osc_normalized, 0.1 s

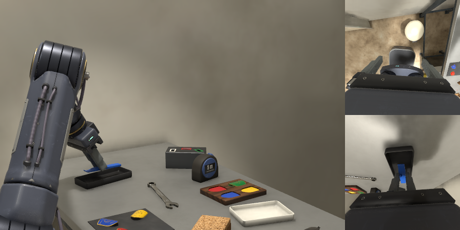R 584 -422 47, 20 -48 -86, 92 40 0, 17. L 445 26 254, 0 0 -100, 0 -100 0, 110. Base. Camera -755 -216 464, 93 -29 -21, -30 -95 -2

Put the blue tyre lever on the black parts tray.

[-0.001, -0.002, -0.020, 0.000, 0.000, 0.000, 0.99, 0.000, 0.000, 0.000, 0.000, 0.000, 0.000, -1.00, 0.000, 0.000, 0.000]
